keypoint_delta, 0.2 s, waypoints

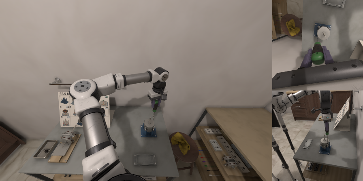R 131 436 439, 0 100 0, -93 0 -36, 31. Base. Camera 706, 0 58 81, 100 0 0

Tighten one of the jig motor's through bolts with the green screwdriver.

R499500500479500514524500485 B500500500
